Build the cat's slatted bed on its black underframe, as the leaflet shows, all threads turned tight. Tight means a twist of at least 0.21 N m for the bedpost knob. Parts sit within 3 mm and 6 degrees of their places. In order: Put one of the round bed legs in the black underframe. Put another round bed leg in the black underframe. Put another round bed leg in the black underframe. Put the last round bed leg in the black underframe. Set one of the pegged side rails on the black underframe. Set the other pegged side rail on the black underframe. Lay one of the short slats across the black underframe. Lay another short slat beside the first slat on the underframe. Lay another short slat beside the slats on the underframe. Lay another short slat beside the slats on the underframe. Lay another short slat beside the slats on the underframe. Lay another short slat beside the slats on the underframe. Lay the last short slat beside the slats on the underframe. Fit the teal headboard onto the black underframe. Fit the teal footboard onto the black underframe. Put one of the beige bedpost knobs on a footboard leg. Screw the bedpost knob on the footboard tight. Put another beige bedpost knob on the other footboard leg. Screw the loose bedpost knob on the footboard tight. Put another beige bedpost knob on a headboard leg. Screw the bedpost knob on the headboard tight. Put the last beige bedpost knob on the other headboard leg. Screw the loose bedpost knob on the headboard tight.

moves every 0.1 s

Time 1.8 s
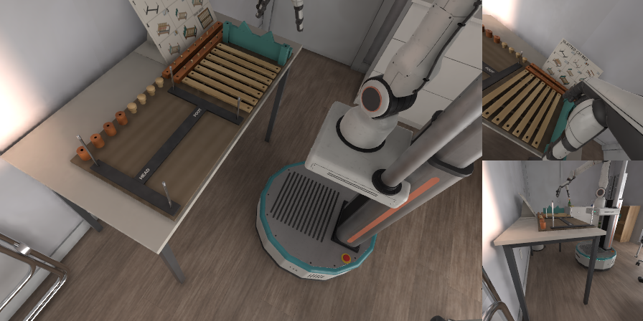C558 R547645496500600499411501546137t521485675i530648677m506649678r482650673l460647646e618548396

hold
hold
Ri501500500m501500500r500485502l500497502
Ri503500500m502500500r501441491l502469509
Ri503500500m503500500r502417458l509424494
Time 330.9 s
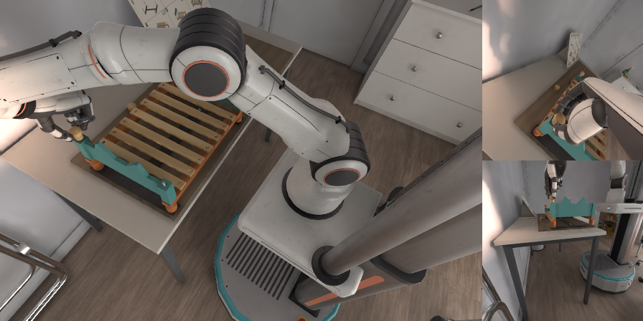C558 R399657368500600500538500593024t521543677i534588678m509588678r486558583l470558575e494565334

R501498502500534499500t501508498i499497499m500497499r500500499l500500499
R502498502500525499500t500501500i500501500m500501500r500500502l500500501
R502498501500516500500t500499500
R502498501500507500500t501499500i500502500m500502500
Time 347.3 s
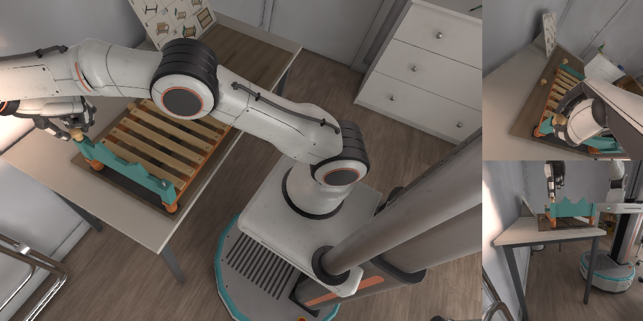C558 R399657368500600501564500577026t520541677i534587677m509589678r486558584l469558576e485578336

Rt501498500i500502500m500501500
Rt501498500i500503500m500501499
Rt500496500i500504500m500504500
Rt500498500m500504500
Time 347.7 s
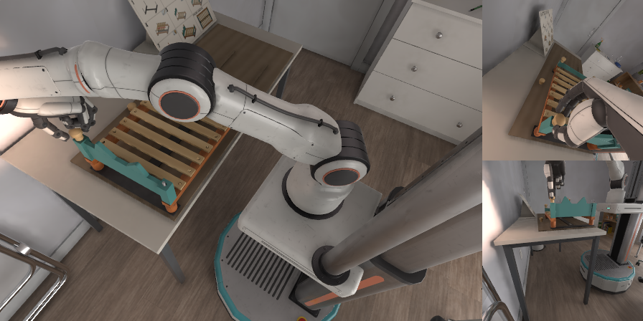C558 R399657368500600500566500575033t520538677i534591677m509592678r486558585l469558576e484581336

Ri500503500r500499502l500499502
Rt501501500r500500503l501498504
Rr500499506l501498505
Ri500501501r499501505l501498504
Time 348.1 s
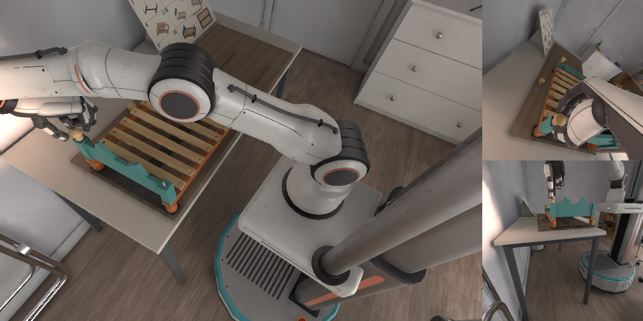C558 R399657368500600500566500575035t521538677i534593677m509594678r486557590l470556581e484581336

Rr500500503l500500503
R502499500500499500500r500500502l500500502
R502499499500492500500l500500502
R502499499500484500500r500500501
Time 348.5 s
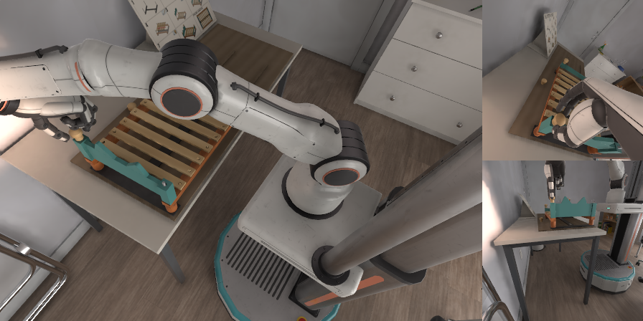C558 R399658368501600500559500581035t521538677i534594678m509594678r486557593l470555584e485579336

R502498499500474500500r500500501
R502498499501466501500
R502498499501460501500
R502498499500458501500
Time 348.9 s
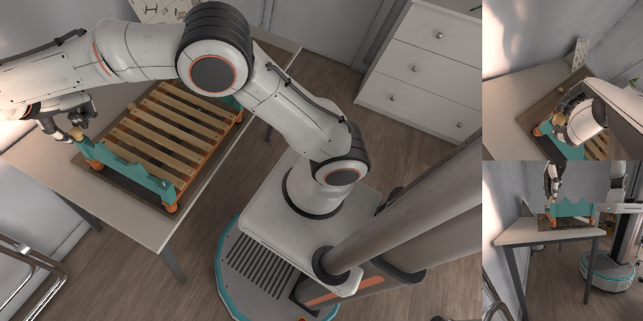C558 R399658368501600500511500599035t521538677i534594678m509594678r486557594l470555585e496563334

R501498500500456501500
R502498500500455501500t500502500i500497500m500498500
R502498499500454501500t500506500i500494500m500494500
R502498499500454502500i500494500
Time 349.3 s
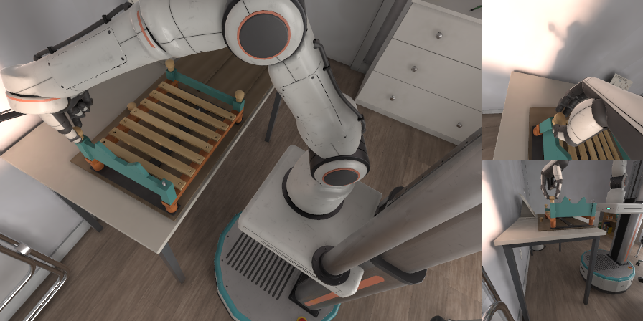C558 R399658367502600500447501585027t521542677i534590679m509591679r486557594l470555585e512549336

R502498500500462502500t500505500i500493500m500494500
R502498500500472502500t500501499i500498499m500498499
R502498500500488502500t500506498i499496498m500497498r500500499l501500499
R502498500499506501500t501512497i498494498m500494497r500500496l501500496
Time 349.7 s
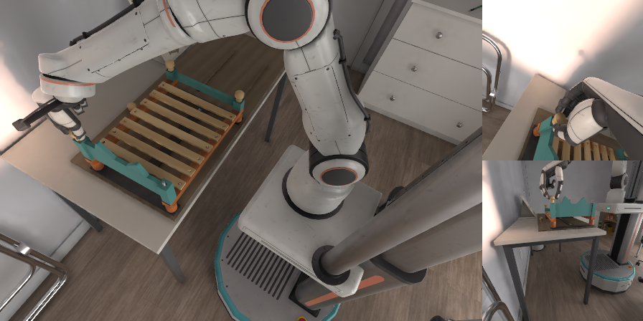C558 R399658367501600500423500564025t521543676i534588678m509590678r486557593l470555584e519545339

R501498500499524501500t501514496i498492498m500493497
R501498500500538500500m500492497r500500496l501501496
R501497501500544500500r500500496l501501496
R501497501500546499500r500500496
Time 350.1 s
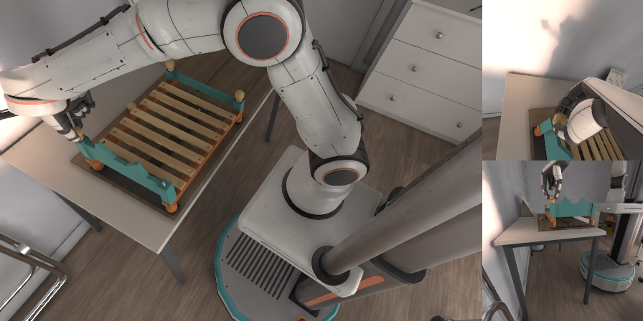C558 R399658368499600499468501595024t521544676i534588678m509589678r486557587l471556578e511549336

R501497501500545499500r499501496l500501497
R501497501500545499500t501513497r499501496l500501497
R501497501500542499500
R502497501500540499500r500501496l500501497
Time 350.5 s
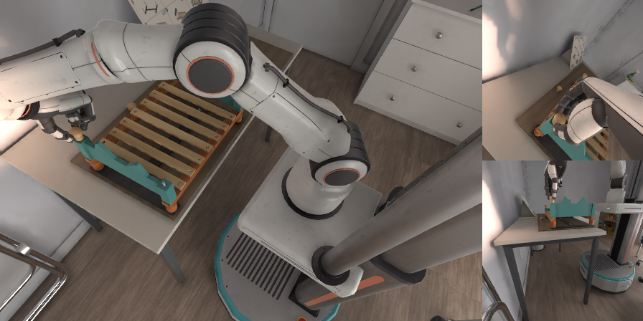C558 R399658368499600500532500595024t521543677i534588678m509589678r486558583l470558575e496563334

R502498501500537499500t501510497i499495498m500495498r500501498
R502498501499529499500t500503499i500499499m500499499r500500501l500500501
R502498501499519499500t500500499i500501500m500501500
R502498500499502499500t500499500i500502500m500502500
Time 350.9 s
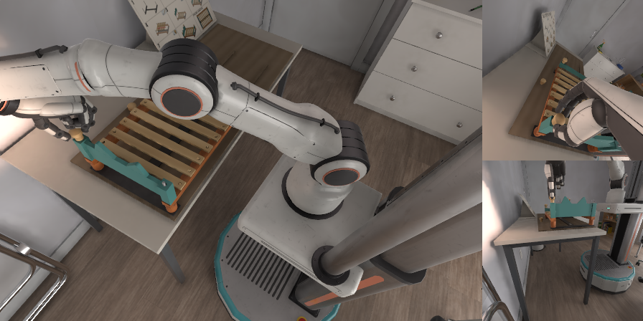C558 R399657368500600500564500577027t521541676i534588678m509590678r486558583l469558575e485579336

R501499500500486499500t501499500i500503500m500502500
R502499500500473500500t500498500i500503500m500503500
R502499499500466501500t500497500i500504500m500504500
R502498499500461501500t500497500
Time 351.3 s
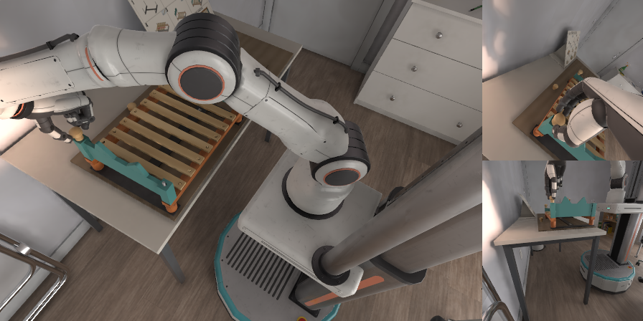C558 R399658368501600500527500596034t521539676i534592678m509594678r486558584l469558575e493567334

R501498499500457501500t500499500i500503500r500499503l500500502
R502499499500456501500t500501500l501498505
R502499499500455501500i500499500m500498500r500500509l501498509
R502498499500455501500t500505500i500495500m500495500r500500508
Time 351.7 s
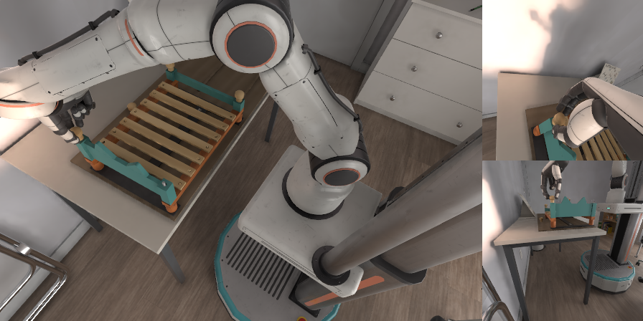C558 R399658368502600500462501593034t521539676i534594678m509593678r486557591l470556583e508552335

R502498499500454502500m500495500
R503498500500460502500t500504500i500495500m500495500
R503498500500472502500t500499500i500495500m500499500
R501498500499489502500t500501500i499499500m500498499
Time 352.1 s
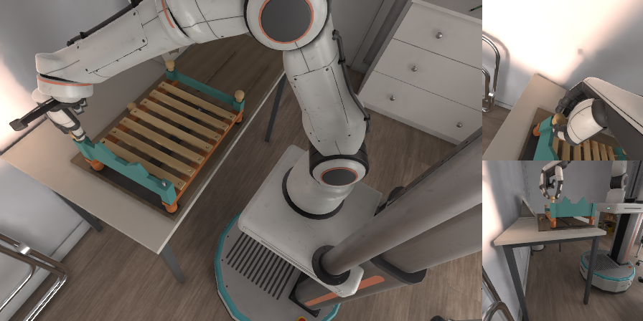C558 R399658367501600501422500563027t521541677i534588678m509590679r486557594l470556585e518545339

R501499500499507501500t500506498i499498499m499496498r500501498l500500498
R502499500499524501500t501511497i499496498m499494497r500500496l501500496
R502499500500537500500m500495498r500500496
R501498500500544500500t501510498i499494499m500494498r500500496l501501496
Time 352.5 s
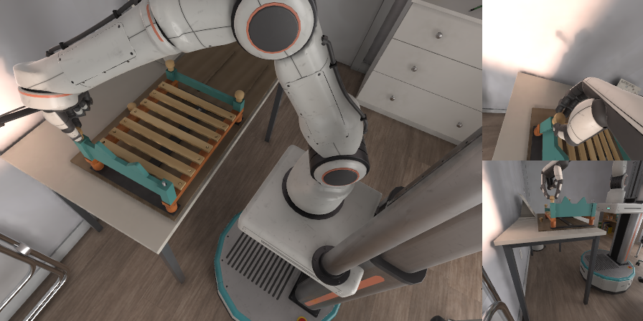C558 R399658368500600499452501588024t521544676i534588678m509589678r486557590l470556581e514547337

R500498500501546500500t501511497i499494498m500493498r500500496l501501496
R501498501501546499500r500500496
R501498501500544499500m500494498r500501496l500501497
R501498501500543499500t501512497r499501496l500500497
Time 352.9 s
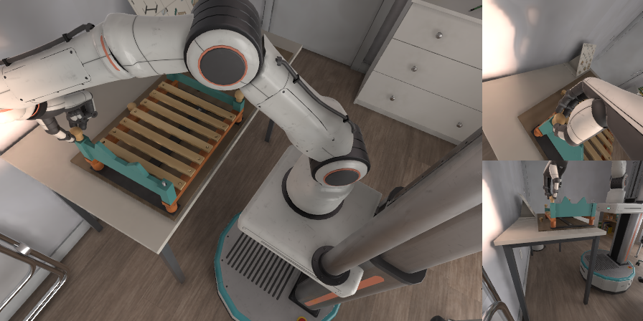C558 R399658368499600500518500598024t521543676i534587677m509588678r486558585l470557577e500559334

R501498501500540499500r499501496l500501497
R501498501499537499500t501509498i499497499m500496498r500500498
R502498501499529499500t501502500i500499500m500499500r500500501l500500501
R502499501500519499500t501499500i500501500m500501500r500500502
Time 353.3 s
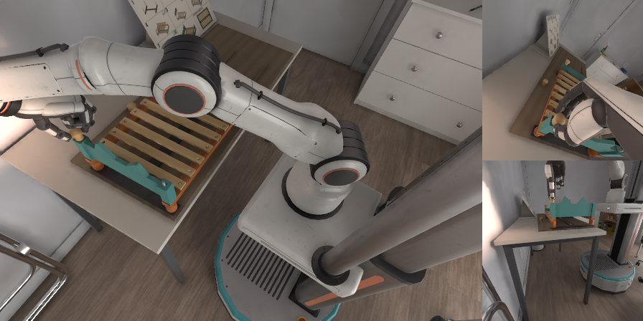C558 R399658368500600500562500579026t521542677i534588678m509589678r486557583l469558575e486577335

R502499500500502500500t501499500i500502500m500501500r500500502
R502499500499487500500t501499500i500502500m500502500l501500501
R502498500500474500500t500498500i500503500m500503500
R501499500500465500500
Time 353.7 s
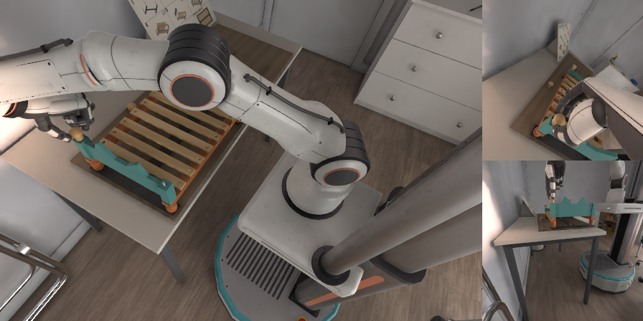C558 R399658368501600500541500591031t521540677i534591677m509592678r486558585l470558577e489572335

R501498499500460501500
R502498499500458501500i500501500m500502500r500500503l500499502
R502498499500456501500i500502501r500498504l501498504
R502498499500456501500t500502500i500501501m500498500r499500509l500498508
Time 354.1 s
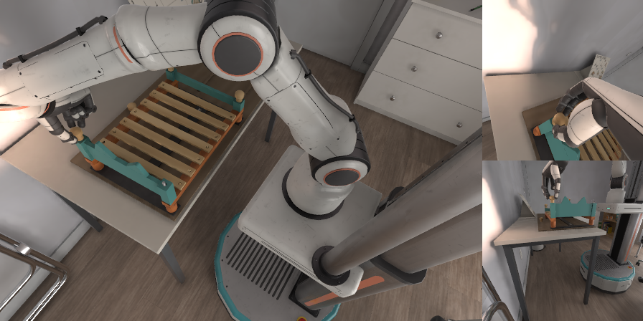C558 R399658368502600500479501598033t521539677i534593678m509594678r486556588l470556580e504555334

R502498500500454502500t500505500i500496500m500495500
R503498499500454502500t500505500i500494500m500495500
R503498500500461502500t500505500i500494500m500494500r500500501
R502498500500471502500t500501500i500499500m500498500
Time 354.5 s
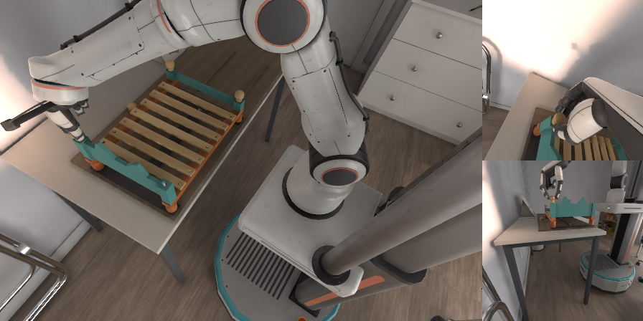C558 R399658367501600500426501567026t522543677i534589679m509590679r486557594l469555585e517546338

R501498500500489502500t500505498i499497498m500496498r500500498l501500498
R501499500499506501500t501511497i499495498m500495497r500500496l501501496
R501499500499523500500t501514496i499494498m500493497r500500496
R501498500500538500500r500500496l501501496
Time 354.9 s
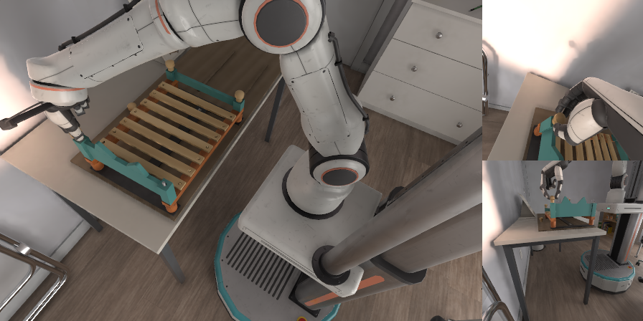C558 R399658367501600499438501579024t521544676i534588678m509590678r486557590l470556581e517546338

R501498500501545500500i499494499m499492497r500500496l501501496
R500498501501546500500r500501496
R501498501500545499500r500501496l500501497
R501498501500544499500r500501496l500501497
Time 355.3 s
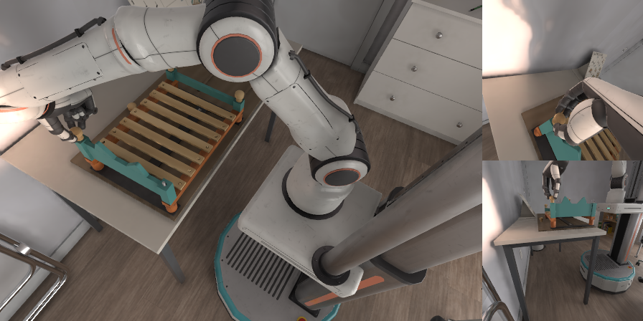C558 R399658368500600500501500600024t521544676i534588678m508589678r486558585l470558577e504555334

R501498501500544499500
R501498501500541499500r500501496l500501497
R502498501499537499500t501509498i499496499m500495498r500501498
R502498501499529499500t500503500i500499500m500499500r500500501l500500501
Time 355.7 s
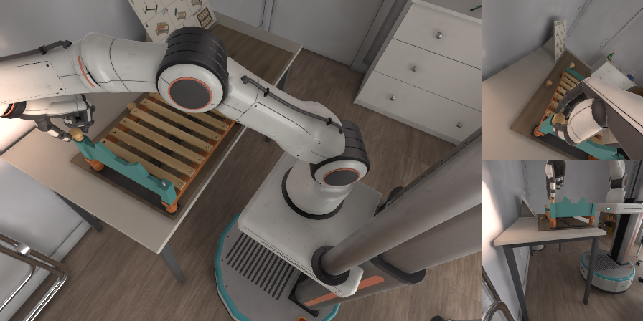C558 R399658368500600500556500583024t521543677i534588678m508589678r486559581l469559574e488573335

R502498501499520499500t500499500i500501500m500501500
R502499501500511500500t500499500i500502500m500502500
Rt500499500i500502500m500502500
R502499500t501498500i500503500m500503500
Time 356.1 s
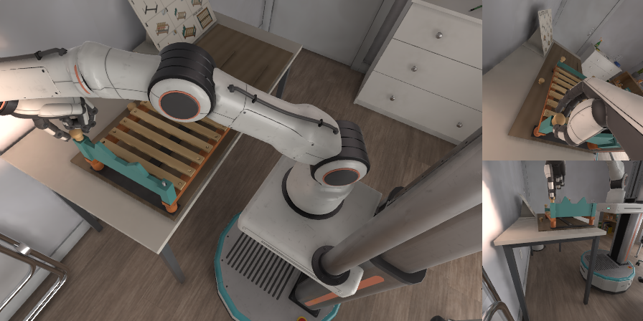C558 R399658368500600500566500575029t521541677i534590678m508591678r486558583l469558576e484581336

Rt501497500i500504500m500503500
Rt500497499i500503500
R501499500500494500500t500499500i500503500m500502500r500499503l501499503
R501499500500487500500r500497504l501498505
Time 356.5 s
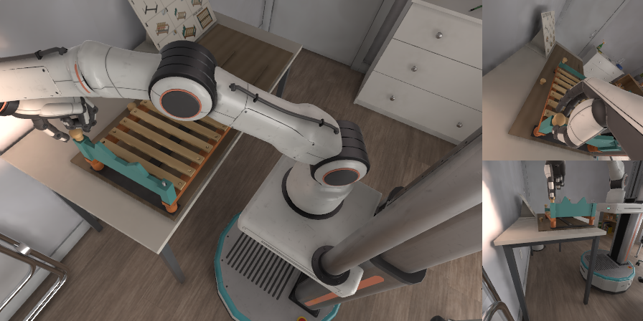C558 R399658368500600500562500579035t521538677i534594678m508594678r486557585l469557577e484580336

R502498500500477500500t500501500i499501500r500497505l501498505
R502498500500468500500r500500503l500499505
R502498499500462501500r500500503l501499503
R502498499500460501500r500500503l500500503
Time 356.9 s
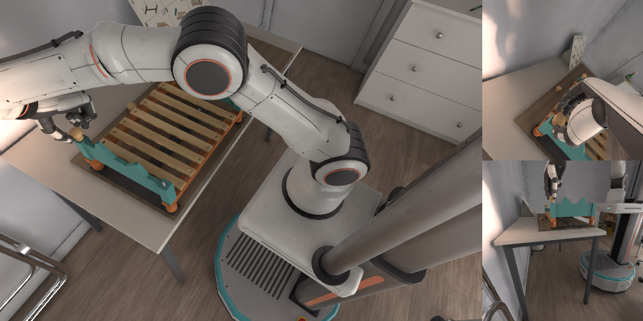C558 R399658368501600500518500598035t521539676i533595678m508595678r486556590l470555583e495565334

R502498499500457501500r500500503
R502498499500456501500l500500501
R502498500500455502500t500504500i500495500m500495500r499502502
R502498500500454502500i500494500
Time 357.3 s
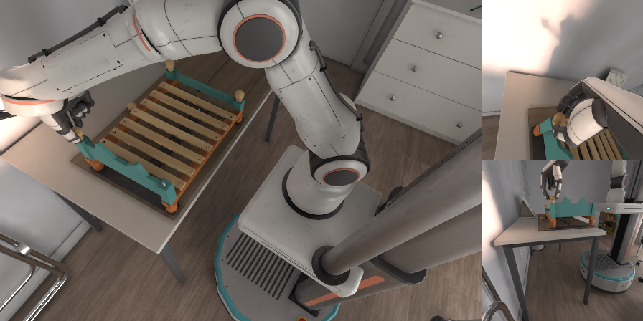C558 R399658368501600500452501588030t521541676i533592678m508592678r486557593l470556584e510550335

R502498500500457502500t500504500i500494499m500494499
R502498500500468502500t500499500i500494500m500494500
R502498500500482502500t500502499i500498499m500498499
R502498500500500501500t500508498i499496499m500497498r500500497l501500498
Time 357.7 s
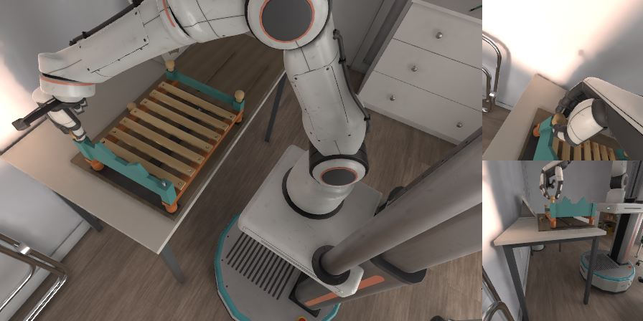C558 R399658368501600500422500563026t522542676i534588678m508589678r486557594l470556584e519545339

R502498499499516500500t501514497i499495498m500496497r500500496l501501496
R501498500499532500500t501513497i499493498m500494497r500500496
R500498501500543500500i499492498m500492497r500500496l501501496
R500498501501547500500t502511497r500501496l501501497
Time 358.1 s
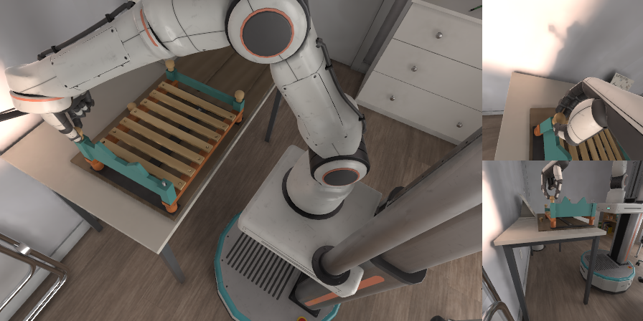C558 R399658368500600499462501592024t521544676i534588678m509589678r486557588l470557579e513549336

R501498501501546500500m500493498r500501496l501501497
R501498501500545499500t502512497r500501496l500501497
R501498501500544499500
R501498501500541499500r500501496l500501497
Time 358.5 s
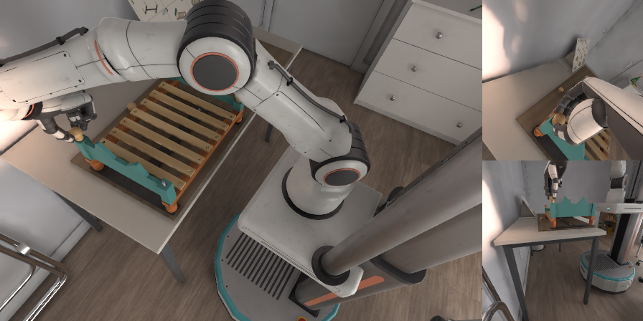C558 R399658368499600500527500596024t521543676i534588678m509588678r486558584l470558576e497562334

R501498501500539499500t502512497i499494498m500495498
R501498501499532499500t501505499i499497499m500498499r500500499l500500499
R502498501499523499500t500499500i500501500m500501500r500499502l500499502
R502498501500509499500i500501500
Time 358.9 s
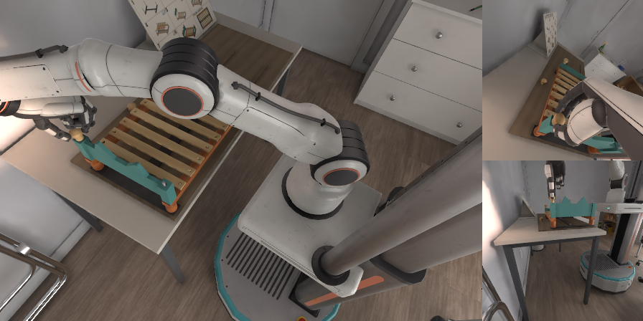C558 R399658368500600500564500577026t521541677i534588678m509589678r486558583l469558575e485578336

R501499501500493500500t500499500i500502500m500502500
R501499500500478500500t500498500i500502500m500502500
R502499500500468500500t500497500i500504500m500504500
R502498499500463500500t500497500m500503500
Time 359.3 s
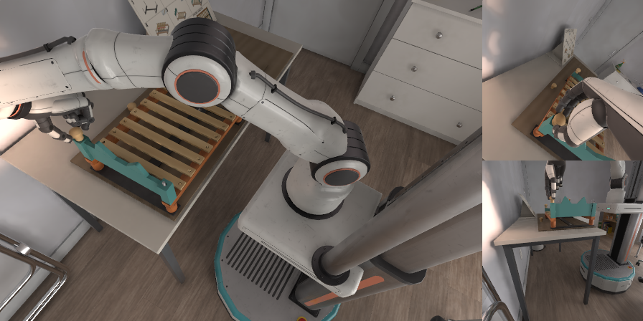C558 R399658368501600500532500595032t521539677i534592678m509593678r486558584l469558576e491569334

R502498499500459501500t501499500i500503500r500500502l501500502
R502498499500457501500r500501505l500500502
R502498499500456501500r500500505l500499502
R502498500500456502500t500505500i499494500m500495500r500499508l501498507
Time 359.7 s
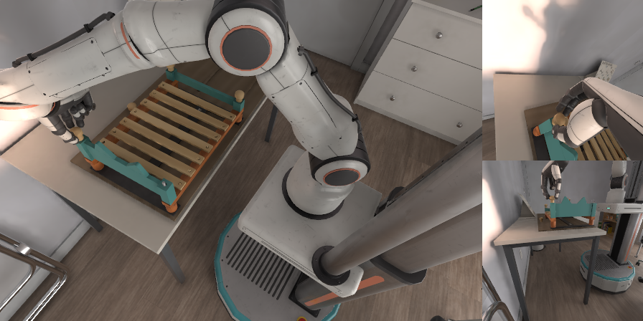C558 R399658368502600500468500595034t521538677i534594678m509594678r486558589l469557579e507553335

R503499500500455502500
R503499499500458501500t500505500i500494500m500495500
R502498500500467501500t500499500i500499500m500498500
R501498500499482502500t500503499i500496499m500497499r500501499
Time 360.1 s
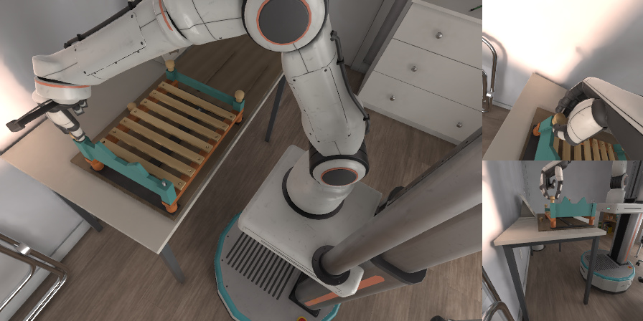C558 R399658368501600501423501564027t522541677i534589679m509589679r486557594l470556585e518546338

R502498500499500502500t500509497i499494498m500495497r500500496l500500497
R502498500499517501500t501514496i499493498m500494497l501500496
R501498500500532500500m500493497r500500496
R501498501500542500500r500500496l501501496
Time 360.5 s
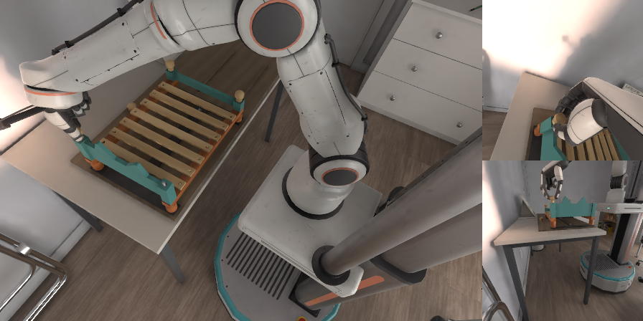C558 R399658367500600499446501584024t521544676i534588678m509590678r486557589l471556581e516547337

R501498501500546500500r499500496
R501498501500546499500r499500496l500501497
R501498501500546499500r500501496l500501497
R501498501500545499500
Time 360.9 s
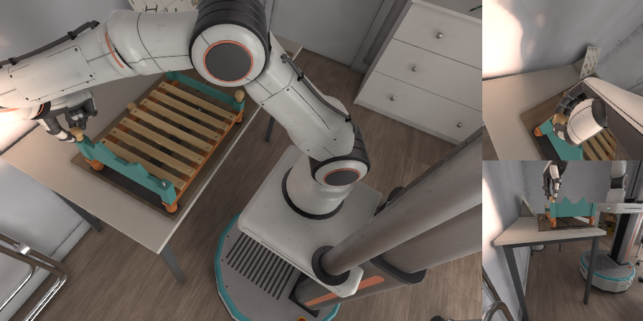C558 R399658368499600499511501599024t521543676i534587678m509589678r486557584l470557576e501558334

R502498501500542499500r500501496l500501497
R502498501500539499500t502511497
R502498501500533499500t501505499i499498499m500497499r500500499l500500499
R502498501499525499500t501500500i500501500m500501500r500500502l500499502
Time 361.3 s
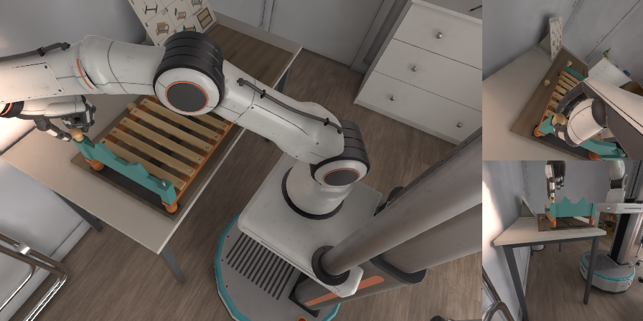C558 R399658368500600500560500580025t520543676i534587678m509589678r486557582l469558574e487575335

R502498501499509499500t501499500i500502500
R502499501500492499500t501499500i500502500m500502500
R502499500500478500500t501498500i500502500m500502500
R501499499500468500500t500498500i500503500m500503500
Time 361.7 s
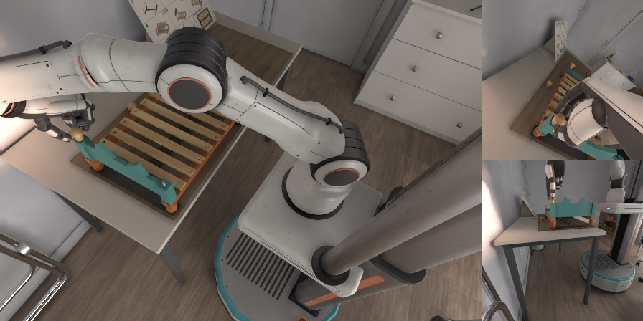C558 R399658368501600500546500589030t521540676i534590678m509592678r486558584l469557576e488573335

R502499499500463501500
R502498499500459501500i500502500m500502500r500500501
R502498500500457501500t500501500i500503500r500499503l501499503
R501498500500456501500t500501500r500498504l501499506
